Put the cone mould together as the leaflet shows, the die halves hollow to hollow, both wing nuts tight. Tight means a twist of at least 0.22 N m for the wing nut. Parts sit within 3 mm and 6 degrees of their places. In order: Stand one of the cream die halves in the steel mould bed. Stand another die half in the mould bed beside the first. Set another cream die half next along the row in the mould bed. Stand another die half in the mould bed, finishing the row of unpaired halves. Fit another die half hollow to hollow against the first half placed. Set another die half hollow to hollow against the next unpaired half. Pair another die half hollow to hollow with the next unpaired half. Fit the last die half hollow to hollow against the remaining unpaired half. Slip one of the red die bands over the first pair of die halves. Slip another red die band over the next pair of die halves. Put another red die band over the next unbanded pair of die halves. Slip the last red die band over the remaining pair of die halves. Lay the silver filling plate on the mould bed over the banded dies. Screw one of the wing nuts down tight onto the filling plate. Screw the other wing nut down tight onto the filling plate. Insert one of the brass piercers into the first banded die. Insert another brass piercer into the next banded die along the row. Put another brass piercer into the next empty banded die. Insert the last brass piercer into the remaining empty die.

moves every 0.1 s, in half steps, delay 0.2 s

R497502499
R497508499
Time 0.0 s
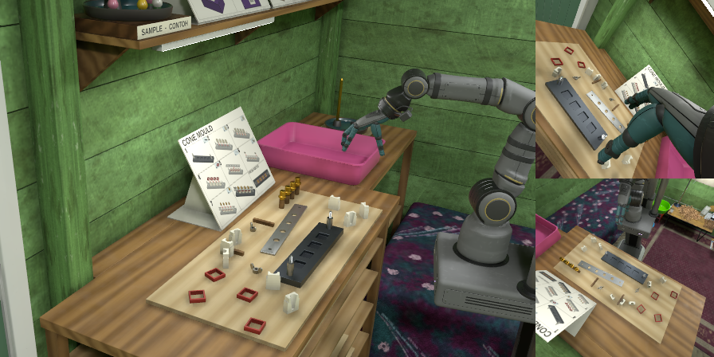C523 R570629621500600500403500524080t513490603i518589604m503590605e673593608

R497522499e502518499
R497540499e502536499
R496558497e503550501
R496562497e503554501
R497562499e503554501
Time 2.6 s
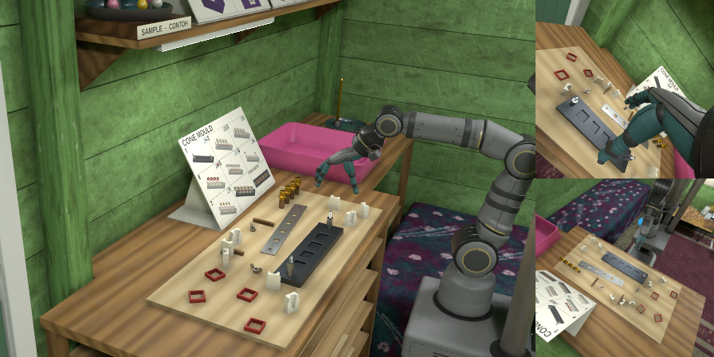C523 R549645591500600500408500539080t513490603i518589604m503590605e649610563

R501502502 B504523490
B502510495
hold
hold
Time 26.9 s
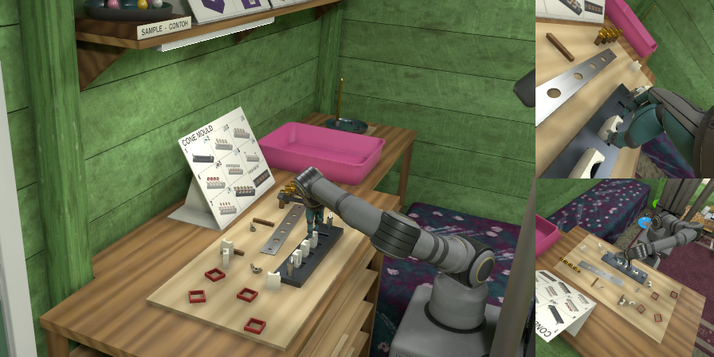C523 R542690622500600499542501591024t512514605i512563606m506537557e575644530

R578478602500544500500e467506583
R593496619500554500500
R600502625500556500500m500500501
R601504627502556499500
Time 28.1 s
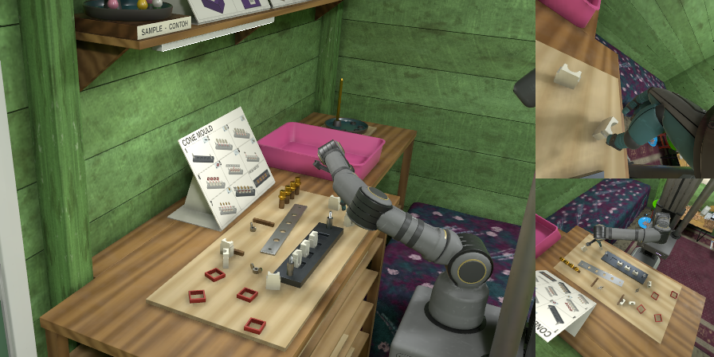C523 R574690662500600499587501549029t512511604i512568605m505536562e568648571

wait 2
R500518500503500501500t500505500i500495500
R500532500e491518491
R500538500t500505500i500495500
R500528500t500504500i500494500
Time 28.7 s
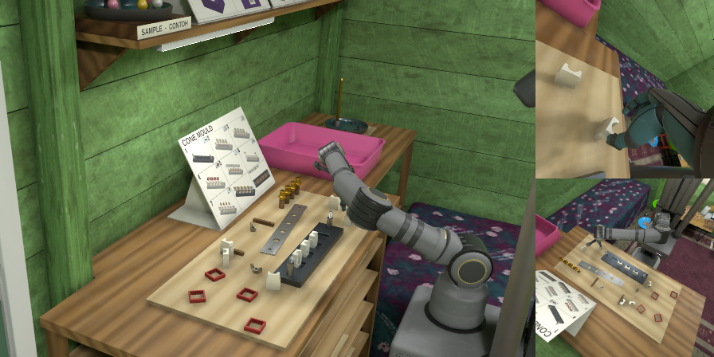C523 R574692662500600500587500549024t512513605i512565606m505536562e568649570

R500518500t500504500i500494500
Rt500504500i500494500
Rt500504500i500494500
Rt501500500i500498500
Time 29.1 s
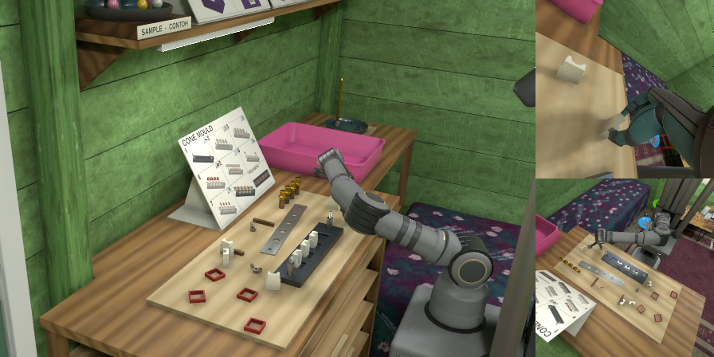C523 R574696662500600500587500549017t512518605i512559606m505536562e567651569

Rt501504499i501494498
Rt501509498i502491497m500500498
Rt501512498i502489497m500500497
R500496500
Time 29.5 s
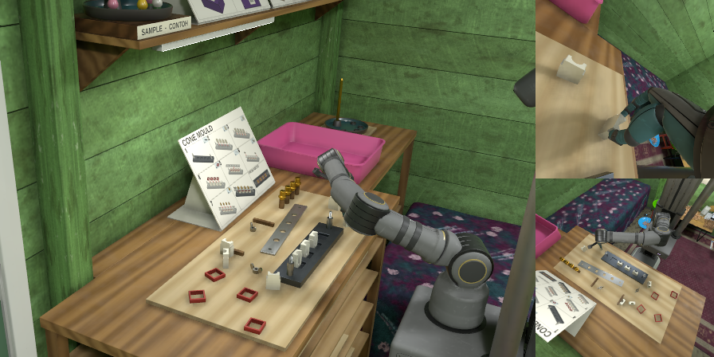C523 R574696662500600500587500549016t513518605i513557605m505536562e567651569

R500468500m500500497
R499432498502498499500m500500497
R491398491502492499500i501489497
R477382476500484500500m500500497
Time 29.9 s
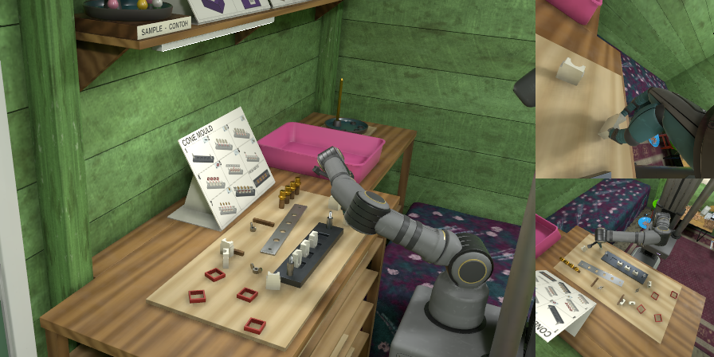C523 R574693662500600500587500549015t513519605i513557605m505536559e567651569

R450404447500464500500e514456442
R423440419500446500500e512464405
R404476398500434500500t500511497m500500498e515474379
R400502395500430500500
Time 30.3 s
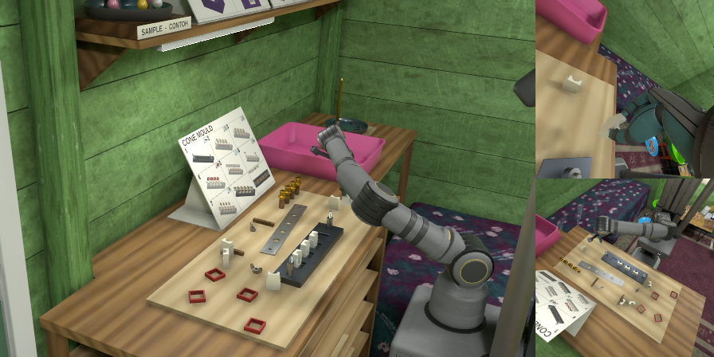C523 R567674654500600501577500564015t513519605i513557605m505536555e570642561

R413542407499438498500
R430576425499452498500m500501499
R458594454498470501500
R481590478498486501500
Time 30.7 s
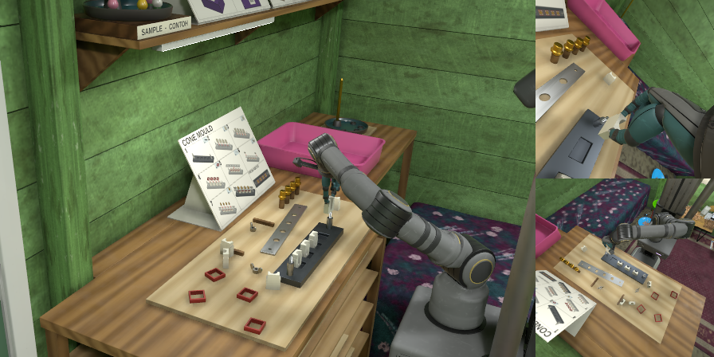C523 R552676639500600501551499586015t513519604i513557605m505537554e573639545

R496562495
R500532500500500500500
hold
hold
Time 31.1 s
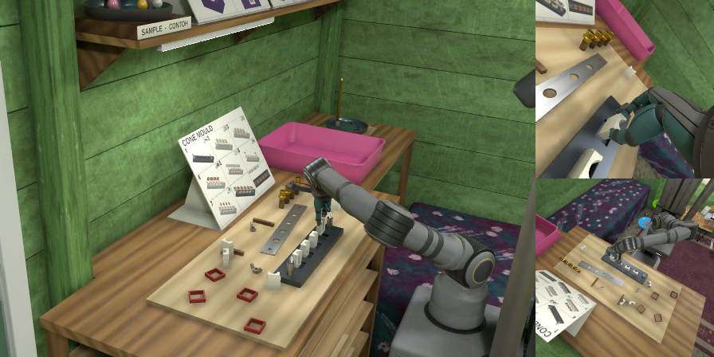C523 R548690635500600500542500591015t513519604i513557605m505537553e573642539

hold
R501502502
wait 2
R500504500
R500506500497504499500
R500510500
R501512502
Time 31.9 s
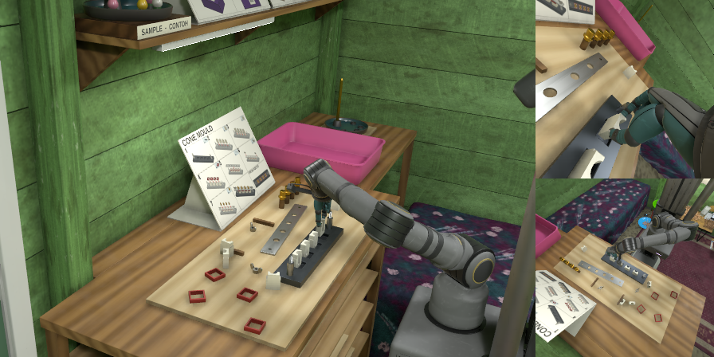C523 R549690635500600500543500590015t513519604i513557605m505537553e573642539

R501514502
R501516502
R500518500
R500516500
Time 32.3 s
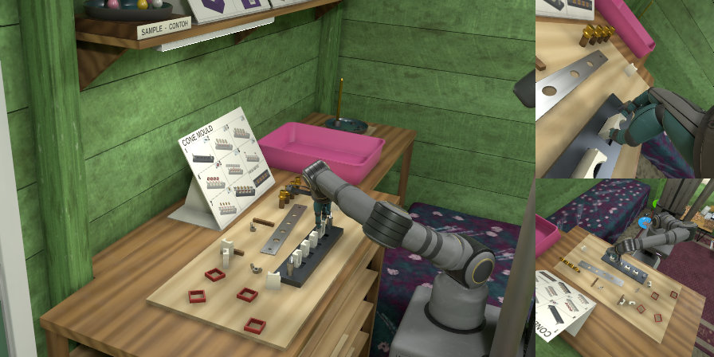C523 R549692635500600499544501590015t513519604i513557605m505537553e573643539

hold
hold
hold
R500502500t501506499i501494499
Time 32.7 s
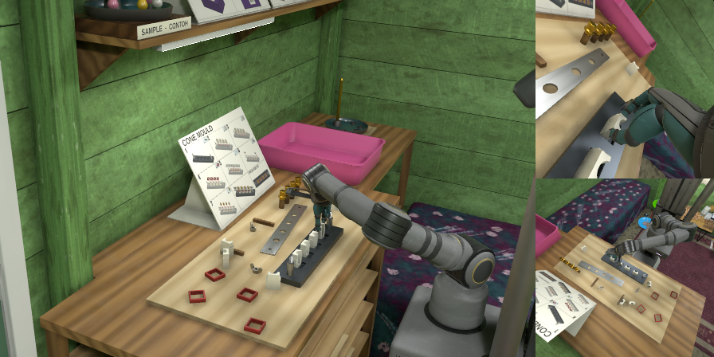C523 R549694635500600499544501590017t512518604i513558605m505537553e572643539

Rt500501500i500499500
Rt500499500i500501500
Rt500498500i500501500
R501500502t500498500i500502500
R501496502t500497500i500503500
R501486502t500496500i500506500m500499503
R496478497t500499500i500503500m500499506
R478472486501494502500t500495500i500507500m500499506
R452472470500488504500i500505500m500500505e506498486
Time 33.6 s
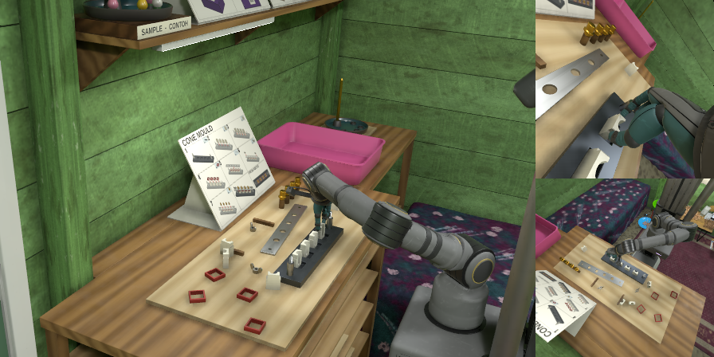C523 R549692635500600499544501590022t512514604i513563605m505537555e573643539

R418482451500480509500m500500504
R394492436500474509500
R378500426501470511500
R374502423501470511500
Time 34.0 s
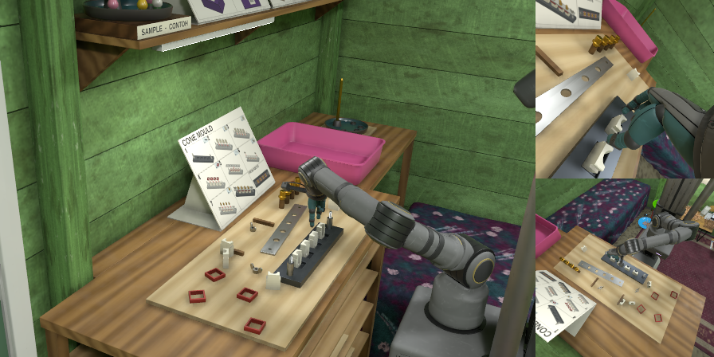C523 R542688631498600499539501592028t512511604i512568605m505536560e574642537

R373504421502470513500
R373504421502470513500
R373504421502470513500e489524496
R374502423502470513500
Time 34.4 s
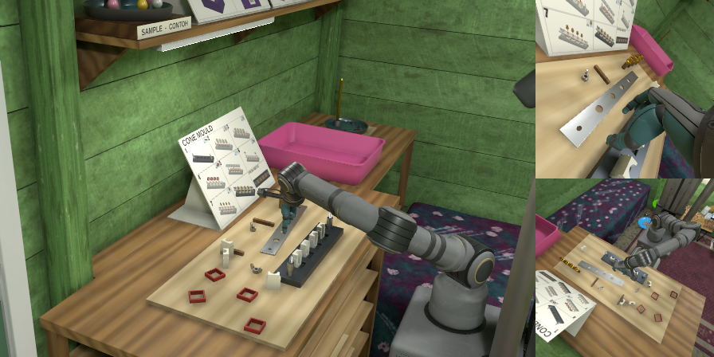C523 R520687618492600499522502598029t512510604i512568605m505536562e574644534

R374502423503468512500
R380504427503470512500
R399514438503474512500
R425520456503482510500
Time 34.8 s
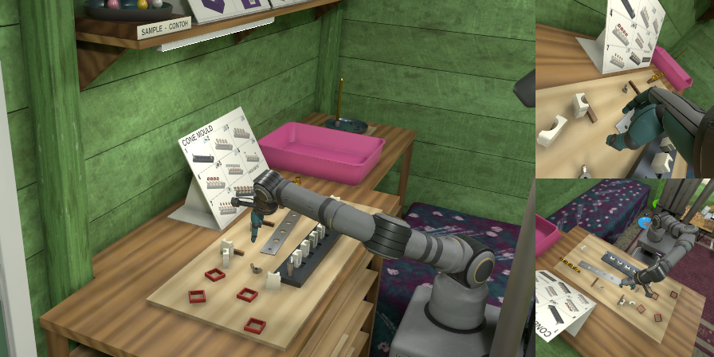C523 R495687602485599499501501600029t512510604i513568605m505536562e571649536

R457520474501490506500
hold
hold
hold
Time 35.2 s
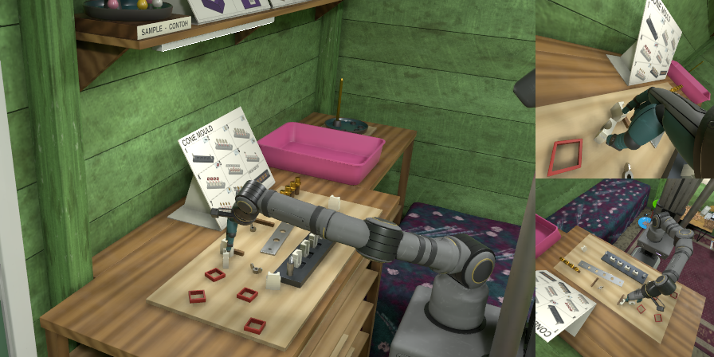C523 R483690594480598499491500600029t512510604i513568605m505536562e569652538

hold
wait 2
R502516504t500506500i500495500
R500530504
R500534504i500495500
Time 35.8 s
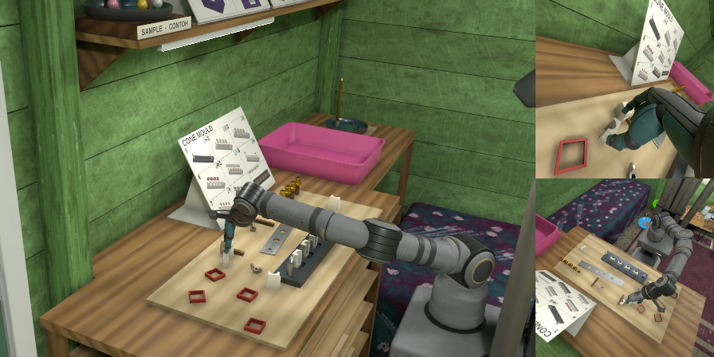C523 R482690594480598498491500600029t512510604i513568605m505536562e569652538

R501526502t500504500i500495500
R503516501t500504500i500494500
Rt500504500
R500504500t500504500i500494500
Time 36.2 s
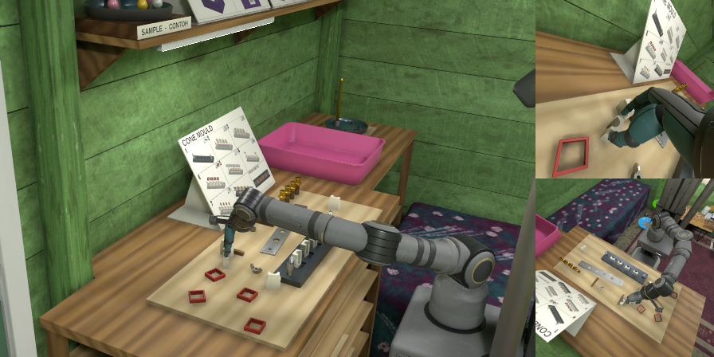C523 R482695595480598498491500600020t512517604i513562605m505536562e568654537

Rt500499500i500499500
Rt501503499i501495499
Rt501508498i501491497m500500498
Rt501512498i501489497m500500497
R500496500
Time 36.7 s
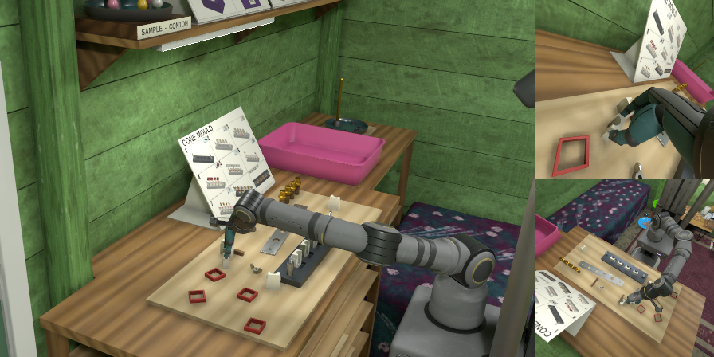C523 R482695595480598498491500600016t513518604i513558605m505536562e568654537

R500468500m500500497
R501432502m500500497
R503394501500502500500
R512374501500504500500
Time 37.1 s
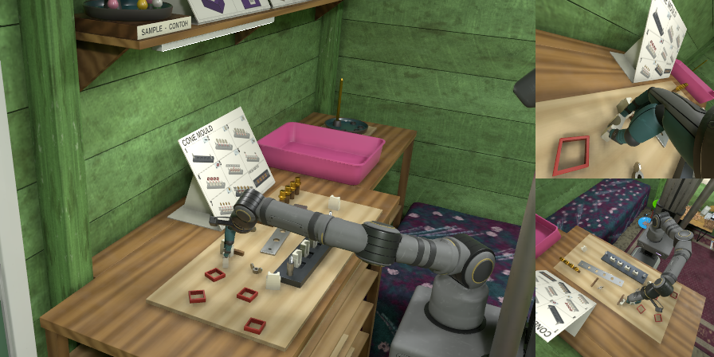C523 R482694595480598498491500600015t513519604i512557605m505536559e568653537

R546382498500514500500m500500497e519458498
R585406497499524498500
R621444493499534498500
R641476492499540498500
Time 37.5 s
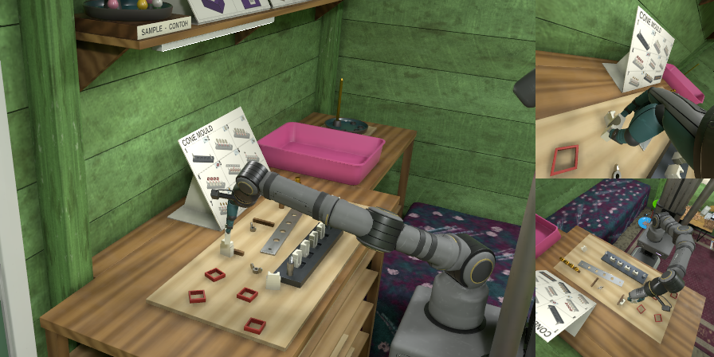C523 R485674595480598499494500600015t513519604i512557605m505536556e570646541

R651496491501544497500m500501499
R655506490502544499500e569492409
R653516490502544499500e566504417
R644532490500542500500e562516426
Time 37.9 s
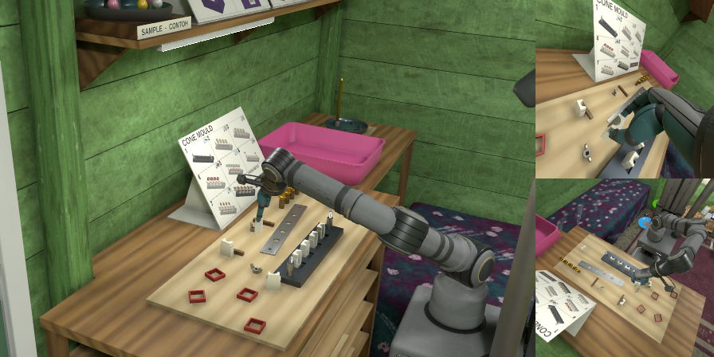C523 R507667593480598503515500599015t513519604i512557605m505537554e580640527

R610570493500532500500e544528439
R572604496499520498500
R536616500501510497500
R514600502
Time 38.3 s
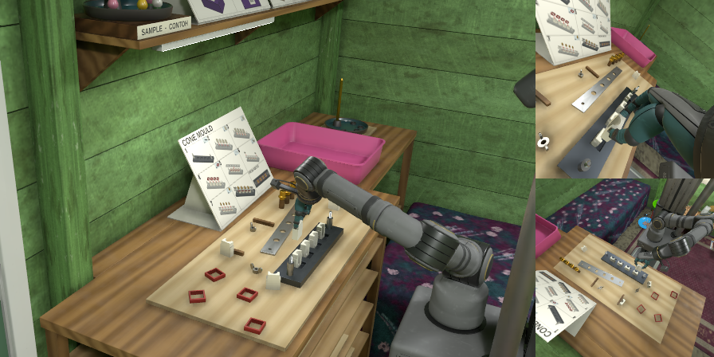C523 R532674592481598508539500592015t513519604i512557605m505537553e592643511

R505564502
R503532501
hold
hold
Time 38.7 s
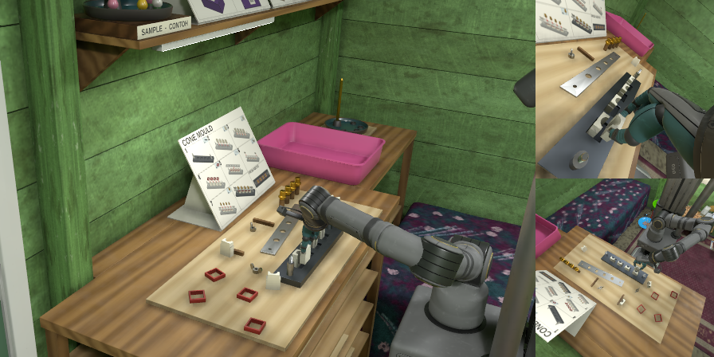C523 R535688592482598509542500591015t513519604i512557605m505537553e592647509

Rt499511498i502490498
hold
hold
R496502502
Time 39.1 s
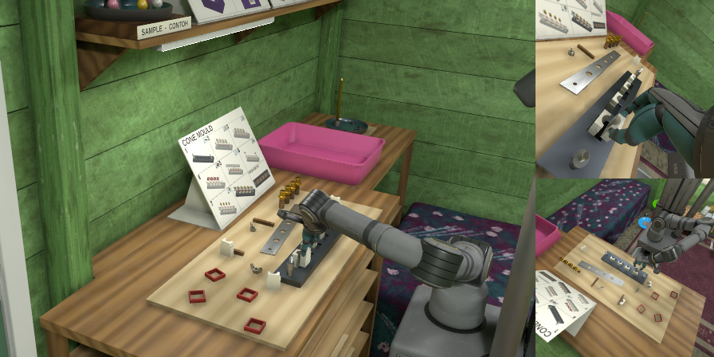C523 R535690592482598509542500591015t512520604i513557605m505537553e592647509

R493504503498500501500
R489506505
R487506506498498501500t502510497
R489506505498498501500
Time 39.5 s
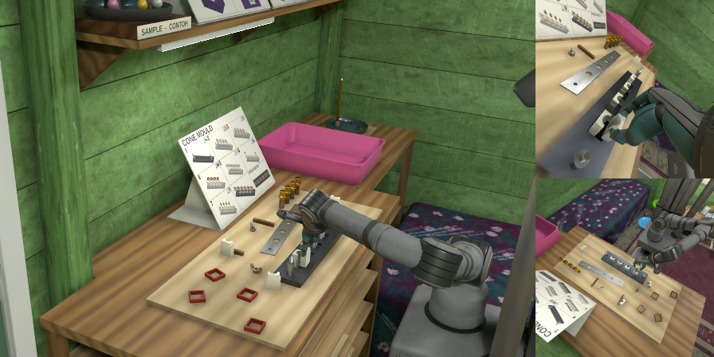C523 R535690592482598508542500591015t511520604i513557605m505537553e592647509

R493506503
R496508502
R498512501
R500516500
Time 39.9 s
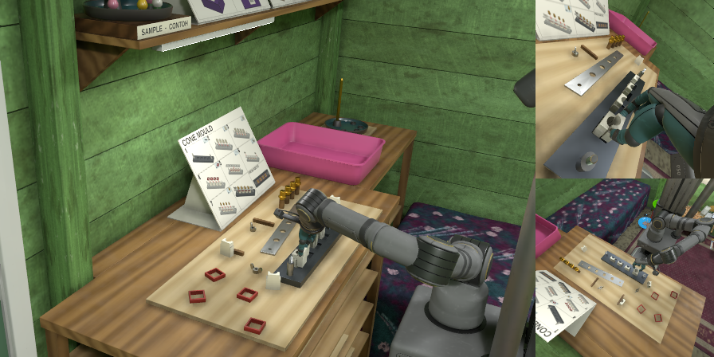C523 R533690592482598507541501591015t512520604i513557605m505537553e590647510

R501516502
R500516500
R501512502
hold
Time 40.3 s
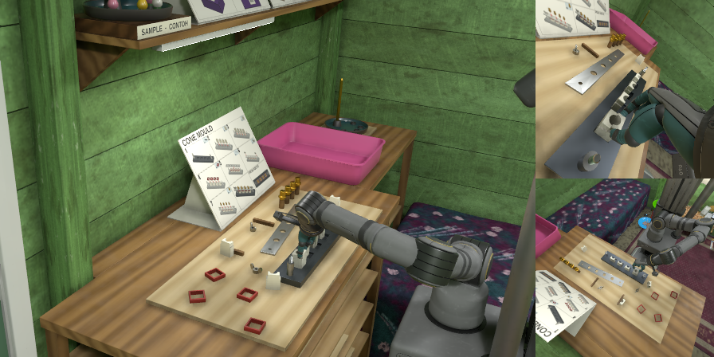C523 R533692592482598507541501591015t512520604i513558605m505537553e590648510

hold
R498504501
hold
Rt502508499i501492498
